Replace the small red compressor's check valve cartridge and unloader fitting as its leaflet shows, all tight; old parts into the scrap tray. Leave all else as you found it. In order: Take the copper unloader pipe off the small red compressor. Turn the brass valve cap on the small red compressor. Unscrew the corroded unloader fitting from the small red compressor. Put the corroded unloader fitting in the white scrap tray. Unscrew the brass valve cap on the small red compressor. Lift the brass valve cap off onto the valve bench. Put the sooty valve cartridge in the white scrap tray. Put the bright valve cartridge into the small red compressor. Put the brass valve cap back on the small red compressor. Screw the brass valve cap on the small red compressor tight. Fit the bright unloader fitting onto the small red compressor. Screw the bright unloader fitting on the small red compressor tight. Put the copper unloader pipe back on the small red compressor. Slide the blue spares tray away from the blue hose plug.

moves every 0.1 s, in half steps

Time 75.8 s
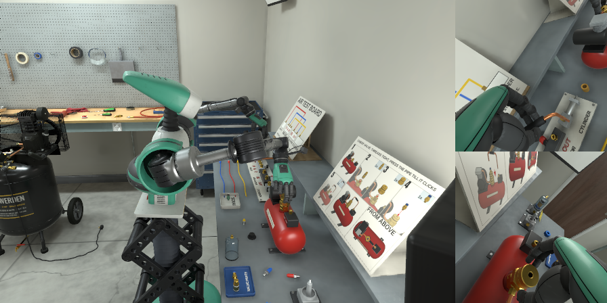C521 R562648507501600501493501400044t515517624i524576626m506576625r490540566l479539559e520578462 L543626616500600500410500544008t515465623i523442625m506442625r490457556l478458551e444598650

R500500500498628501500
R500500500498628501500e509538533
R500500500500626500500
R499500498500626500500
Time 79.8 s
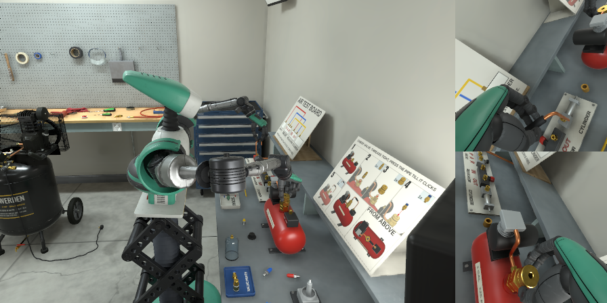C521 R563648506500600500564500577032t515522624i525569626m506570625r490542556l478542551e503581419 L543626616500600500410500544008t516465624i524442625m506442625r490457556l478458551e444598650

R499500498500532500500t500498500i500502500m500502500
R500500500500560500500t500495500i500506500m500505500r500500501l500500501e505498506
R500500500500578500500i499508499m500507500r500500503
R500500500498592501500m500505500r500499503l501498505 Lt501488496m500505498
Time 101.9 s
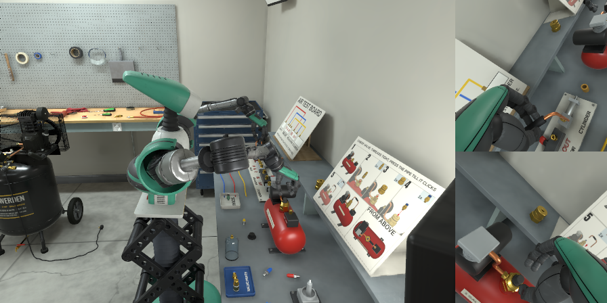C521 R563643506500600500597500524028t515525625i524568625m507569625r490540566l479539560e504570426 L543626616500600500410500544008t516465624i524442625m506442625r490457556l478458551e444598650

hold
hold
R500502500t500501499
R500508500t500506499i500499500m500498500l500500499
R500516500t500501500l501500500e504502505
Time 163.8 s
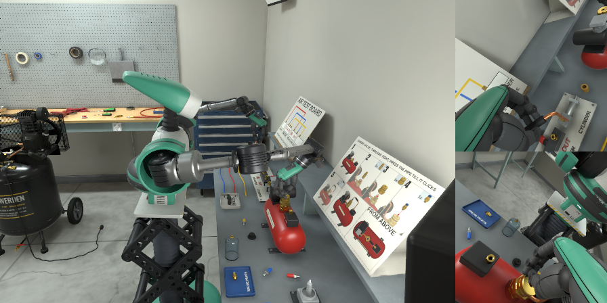C521 R562644503500600499401500485005t513542621i524560625m505565625r490541561l479540555e523587462 L543625616500600500410500544008t516465623i525442625m505442625r490457556l478458551e444598650

R503482521t502475503i500517501m501513500r500499505
R499488518m501505500r500499503l500500502
R500492511l500500501
R500496504m500499500
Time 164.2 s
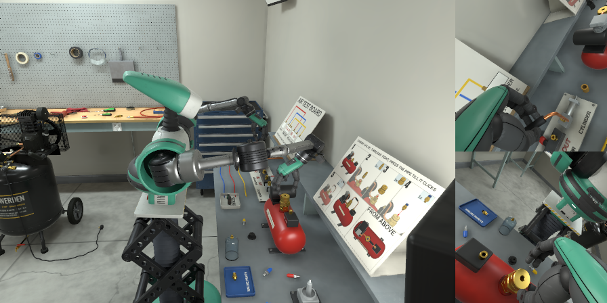C521 R563641507500600500401500485044t515517624i524576626m507577625r490540566l478539559e523587465 L543626616500600500410500544008t516465623i525442625m505442625r490457556l478458551e444598650

hold
hold
hold
R500494500 L498494501
R500480500e496486502 L498480501e497482499
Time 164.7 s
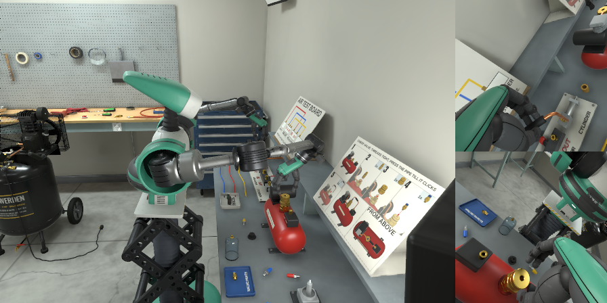C521 R563640507500600500401500485045t515517624i524576626m506576625r490540566l478539560e523587465 L543625616500600500410500544008t516465623i525442625m505442625r490457556l478458551e444598650

R498460501e492466506 L497460499e497464499
R497446499e489448509 L497444499e499452498
R497446499e491446513 L497446499e502456499
R500454500e491450513 L500452500e502460499
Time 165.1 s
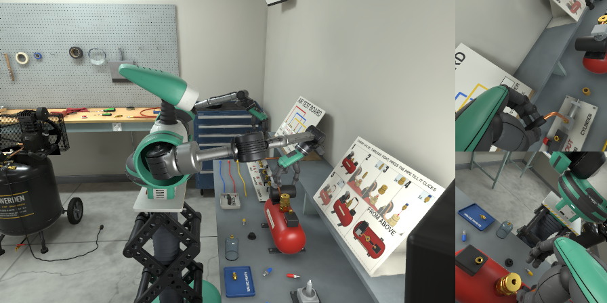C521 R562629506500600500401500485045t515517624i524576626m506576625r490540566l478539560e520576467 L543614616500600500410500544008t516465623i525442625m505442625r490457556l478458551e445588650

R501460502e492456512 L502460499e500462500
R502468499e493460510 L502466499e500464500
R502472499e495464509 L502474499e497466499
Re497476508 Le497472499
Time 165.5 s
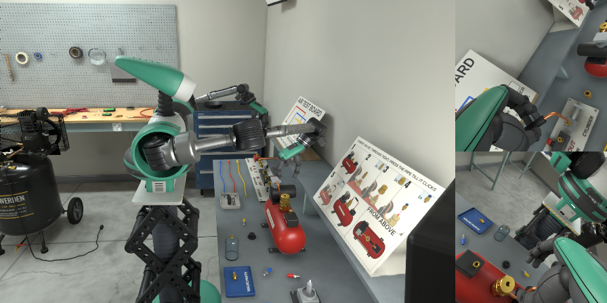C521 R563624507500600500401500485045t515517624i524576626m506576625r490540566l478539560e519570469 L543608616500600500410500544008t516465623i525442625m505442625r490457556l478458551e445583650

Le496486500
Le497498499
Le500504500
Le500502500
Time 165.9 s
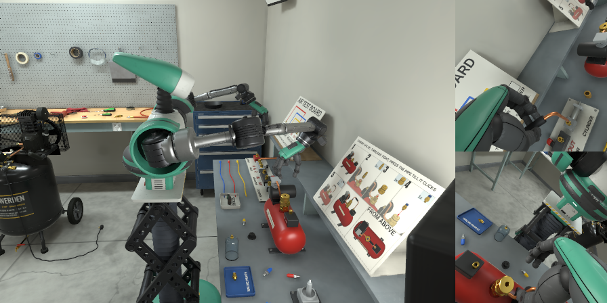C521 R563623507500600500401500485045t515517624i524576626m506576625r490540566l478539560e519569470 L543608616500600500410500544008t516465623i525442625m505442625r490457556l478458551e444581650

L500496500e500500500
Lt500488496i498507497m501505498
hold
Ri500501500
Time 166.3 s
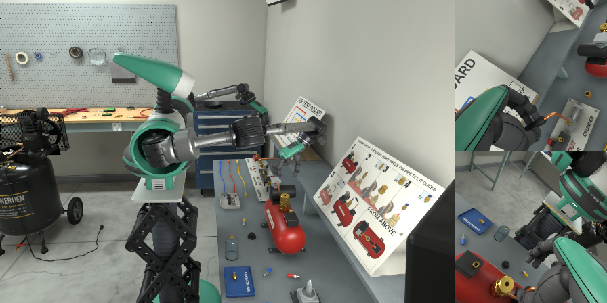C521 R563623507500600500401500485045t515517624i524576626m506576625r490540566l478539560e519569470 L543608616500600500410500544008t515465623i524443625m506442625r490457556l478458551e444581650

R500500500t500494501i499508501m499491495
Rt500484501i496518501m499478482
Rt500476499i495524499m499470464
Rt500477498i494520497m501478460
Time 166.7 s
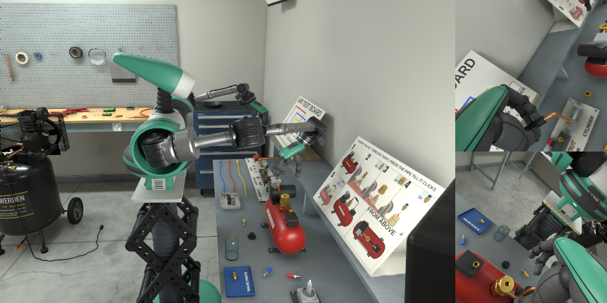C521 R563623507500600500401500485060t515498625i520598626m505548597r490540566l478539560e519569470 L543608616500600500410500544008t515466623i524443625m507442625r490457556l478458551e444581650

Ri495511497m501490470
Rm501498488
Rm500500494
hold
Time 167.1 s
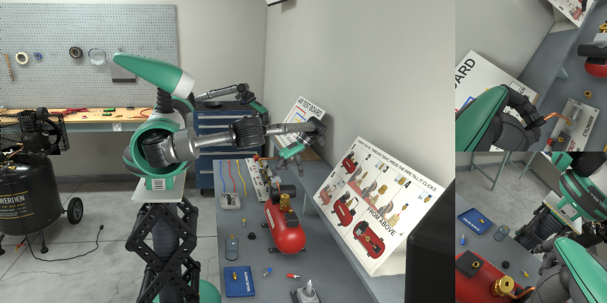C521 R563623507500600500401500485072t515488623i516605624m506543577r490540566l478539560e519569470 L543608616500600500410500544008t515466623i524443625m507442625r490457556l478458551e444581650

Lt502488496i499506498m499506497
hold
hold
hold
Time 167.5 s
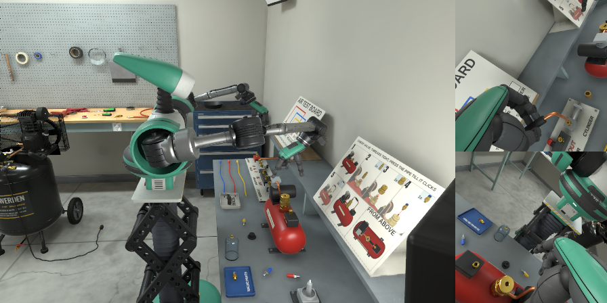C521 R563623507500600500401500485072t515488623i516605624m506544574r490540566l478539560e519569470 L543608616500600500410500544008t515466623i524443625m506442625r490457556l478458551e444581650

hold
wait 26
R498490496t500510502i499489502
R494480492500496500500t500515502i499483502e497480493
R485476482500484500500t500515501i500484501e494468483
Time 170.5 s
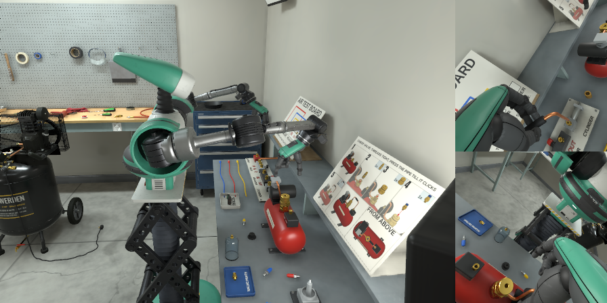C521 R562621506500600500401500483054t515499625i515592626m506544574r490540566l478539560e519567469 L543608616500600500410500544008t515466623i524443625m506442625r490457556l478458551e444581650

R475482474500470500500t500510500i500489500
R462498460500450500500t500509500i500489500
R456518452500432500500t500511500i500488500
R454542446500420500500t500511500i500488500
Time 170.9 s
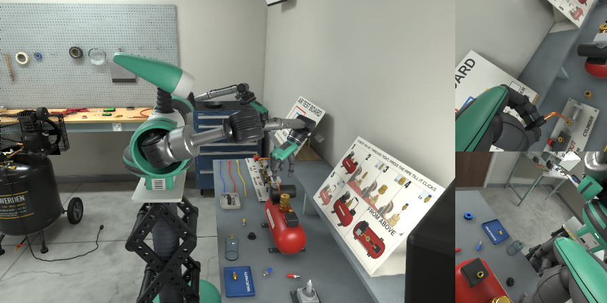C521 R555622498501600500415501448034t515512625i515577626m506544574r490540566l478539560e517560459 L543608616500600500410500544008t515466623i524443625m506442625r490457556l478458551e444581650

R451558445498412501500t500509500i500489500
R451566445498408501500t500509500i500494500e483486444
R452566447498406501500t500509500i500496500
R452566447499408498500t501504499i501493499r500501500
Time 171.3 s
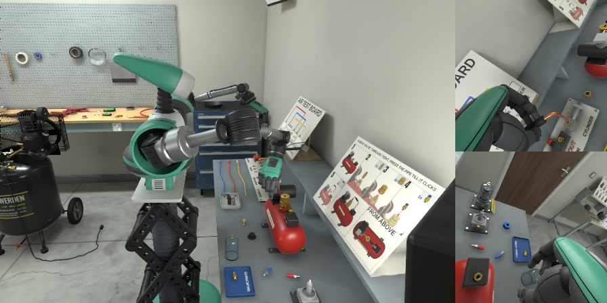C521 R545636487502600500463500407019t515523625i515570626m506544574r490540566l478539560e514558447 L543608616500600500410500544008t515466623i524443625m506442625r490457556l478458551e444581650

R450566448501408497500t500501500i500498500
R451568445501408497500t500503499i500497499
R451568445501408497500t501511498i501492498m500500498r500500499l500500498
R449568446502408495500t500502500i500502500m500500501r500500501l501500500e454546400
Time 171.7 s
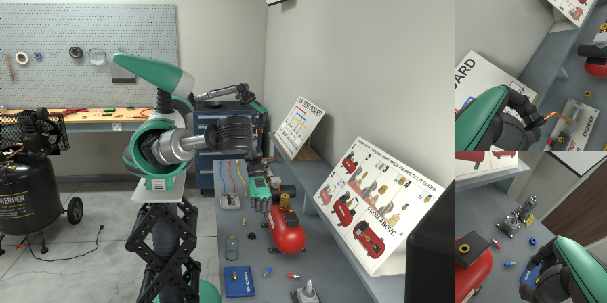C521 R536650476504600502527501404009t516529623i516562624m506544573r490540565l478539559e508558433 L543608616500600500410500544008t515466623i524443625m506442625r490457556l478458551e444581650

R451566450505408496500i499504501m500500501r500500501e433578372
R453566449507410506500m500500501r500500501l500500501e401598360
R456566447509410516500e362600365 Le500500500
R456568447511412515500e325598382
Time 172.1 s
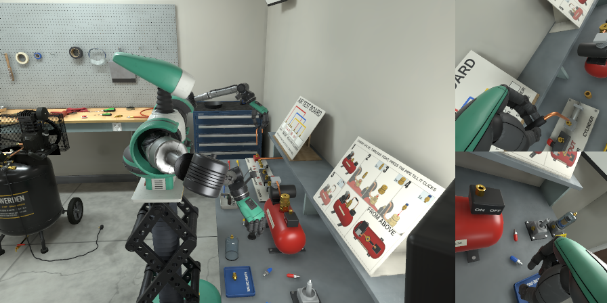C521 R526664466494600507579509439015t515526624i515568626m506544574r490540566l478539560e490576407 L543608616500600500410500544008t515466623i524443625m506442625r490457556l478458551e444581650

R456564447516412506500e297582410
R455562446517412490500e279556438
R452562443518412476500e293518471
R450558439513420476500
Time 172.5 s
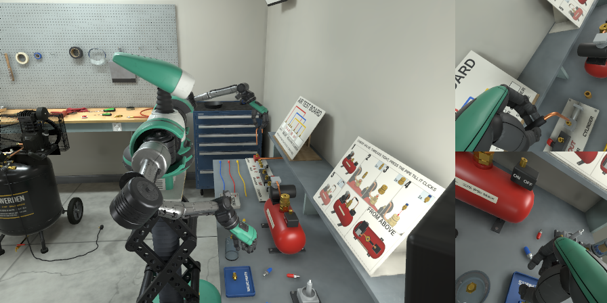C521 R517676456494599513600506498015t515525624i515568626m506544574r490540566l478539560e450587393 L543608616500600500410500544008t515466623i524443625m506442625r490457556l478458551e444581650

R453556440510430484500
R468548453509448491500
R479542463507466497500
R488530479504482498500
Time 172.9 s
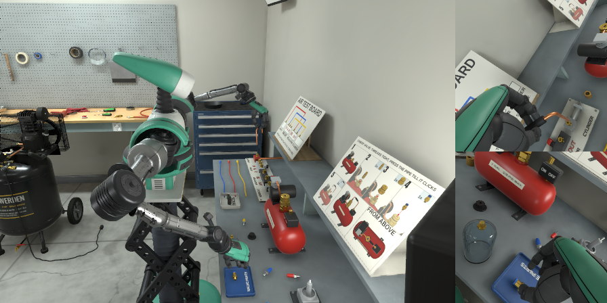C521 R511685447495599516595500531015t515525624i515568626m506544574r490540566l478539560e440582393 L543608616500600500410500544008t515466623i524443625m506442625r490457556l478458551e444581650

R494522492
R499510498
hold
hold
hold
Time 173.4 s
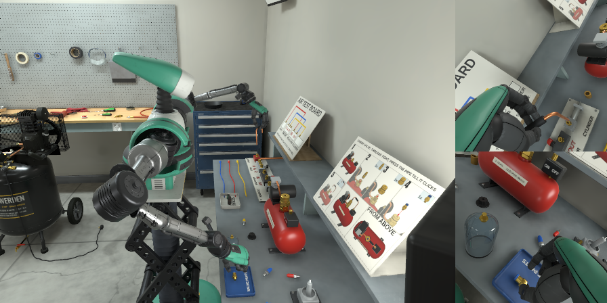C521 R510687447495598516595500532015t515525624i515568626m506544574r490540566l478539560e441583393 L543608616500600500410500544008t515466623i524443625m506442625r490457556l478458551e444581650

hold
Lt502487496m500505498
R500504500
R500510500500498500500
R501518502
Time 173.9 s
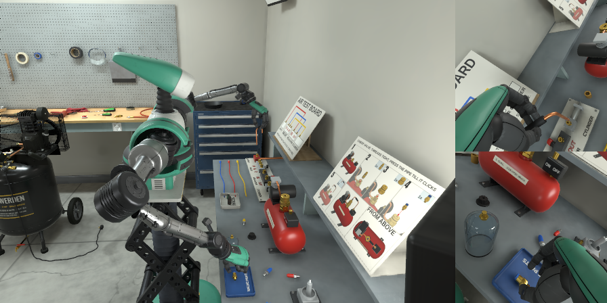C521 R510689447495599516594500533015t515525624i515568626m506544574r490540566l478539560e442583393 L543608616500600500410500544008t516466623i524443625m506442625r490457556l478458551e444581650

R500524504500496500500
R500528504
R500526504
R499522503498500501500
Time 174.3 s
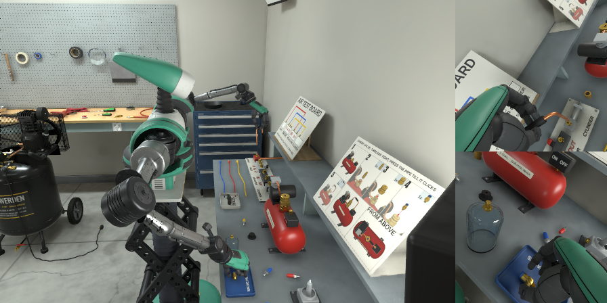C521 R510695448494599516594500534015t515525624i515568626m506544574r490540566l478539560e446587393 L543608616500600500410500544008t516466623i524443625m506442625r490457556l478458551e444581650

R499516503
R498510501500500500500
hold
R497504499
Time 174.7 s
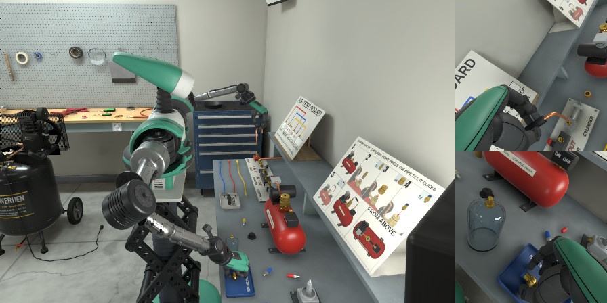C521 R510696448494599516594500534015t515525624i515568625m506544574r490540566l478539560e445589393 L543608616500600500410500544008t516466623i524443625m506442625r490457556l478458551e444581650

hold
Rt500505500i500495500
hold
Rt500506500i500494500
Rt501507500i501494500
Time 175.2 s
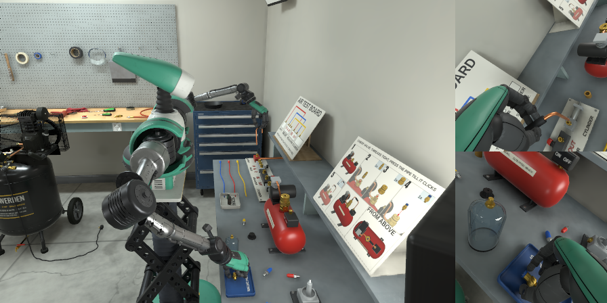C521 R510695448494599516594500534012t514526625i515564626m506543574r490540566l478539560e446589393 L543608616500600500410500544008t516466623i524443625m506442625r490457556l478458551e444581650

Ri501494500
Rt501507500i501494500
Rt501509499i500494500
Rt501510499i500494500
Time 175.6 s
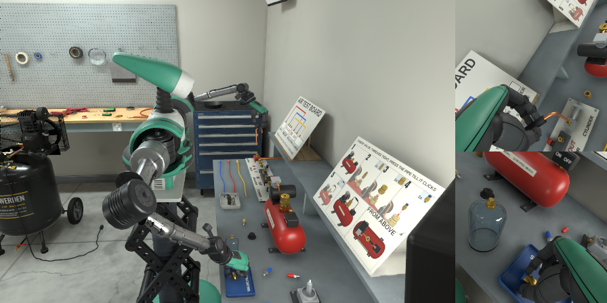C521 R510695449493599516594501534008t513527626i516557626m506543574r490540566l478539560e446588393 L543608616500600500410500544008t516466623i524443625m506442625r490457556l478458551e444581650

Rt502511499
Rt502512498i500500499
Rt502507498i501494498
Rt501510497i502486496m500500498r500500498l501500499
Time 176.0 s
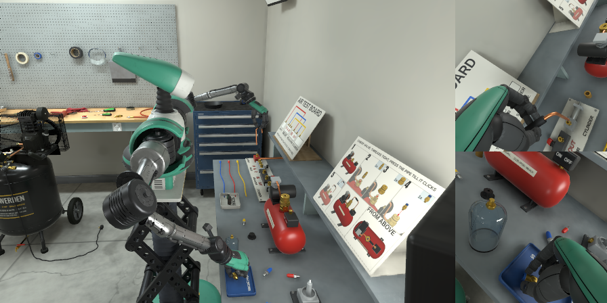C521 R510695449493599516594501535003t514532625i516557626m506543574r490540566l478539560e446589393 L543608616500600500410500544008t516466623i524443625m506442625r490457556l478458551e444581650

Rt501514495i503480493m500500497r500500497l501500497
Rt501517495i504480493m500500497
Ri503482493m500500497r500500497l501500497
Ri503483493m500500497r500500497
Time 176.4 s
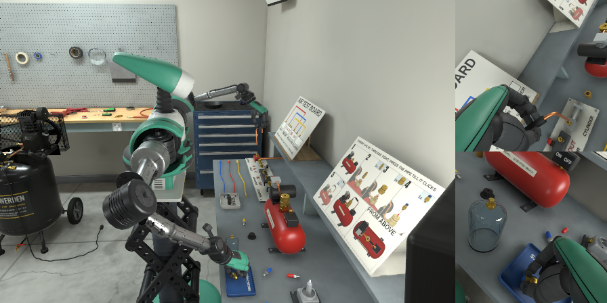C521 R510695449494599516594500535002t514531625i517553626m506543571r490540563l479539557e446589393 L543608616500600500410500544008t516466623i524443625m506442625r490457556l478458551e444581650

Rt501518495m500500497l501500498
Rm500500497r500500497l500500498
hold
Rm500500497r500501497l500500498
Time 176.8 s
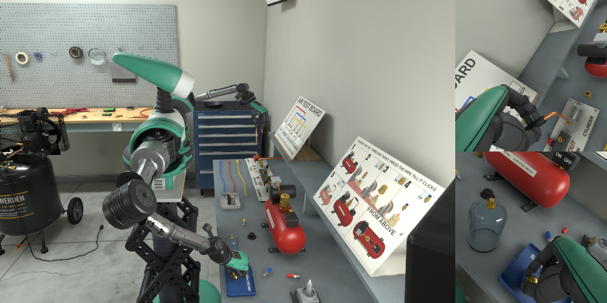C521 R510695449494599516594500535002t514532625i516554626m506544567r490540559l479539554e446589393 L543608616500600500410500544008t516466623i524443625m506442625r490457556l478458551e444581650

R499498494
R499492494t501517495m500500497r500501498l500501498
R499478498
R500468500t503513497i502487496m500501498r500501498
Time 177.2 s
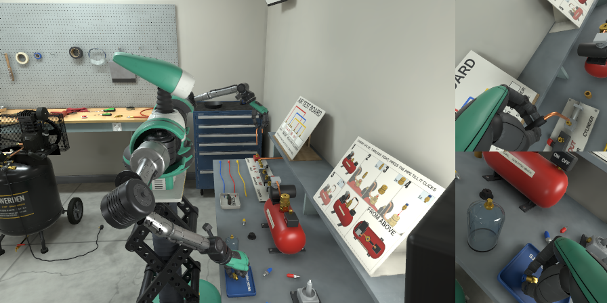C521 R510694448494599516594500534002t512532625i516553626m506544564r490541557l479540552e444588393 L543608616500600500410500544008t516466623i524443625m506442625r490457556l478458551e444581650

R498468501t503509498i501491497l500501499
R500476500i502490497m500501500r499501500l500501500
R501486502m500500501
Rt503513497i501493498m500500502
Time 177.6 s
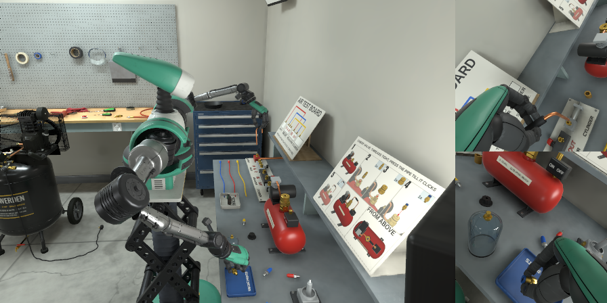C521 R510689448494599516594500534004t513529625i517552626m506545563r490542557l478541552e442585393 L543608616500600500410500544008t516466623i524443625m506442625r490457556l478458551e444581650

hold
hold
hold
hold
hold
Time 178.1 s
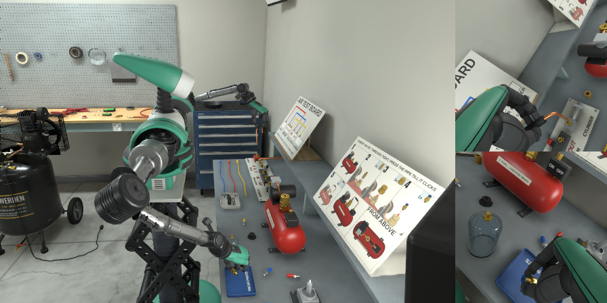C521 R510689448494599516594500534004t513530625i516553626m506545565r489542557l478541552e442585393 L543608616500600500410500544008t516466623i524443625m506442625r490457556l478458551e444581650

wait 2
R500500500t502506499i501496499
Rt500501500i500499500
Rt500499500i500501500
Rt500499500i500502500
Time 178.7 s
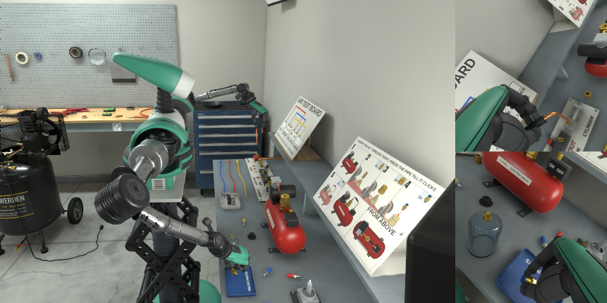C521 R510689448494599516594500534006t513528626i516553626m506545565r489542557l478541552e442585393 L543608616500600500410500544008t516466623i524443625m506442625r490457556l478458551e444581650

Rt500499499i499503500
Rt500498499i499505500
Rt501495499i498515500m500499503r500500502l500499502
R500500500t502493499i498521500m500499506l501498503
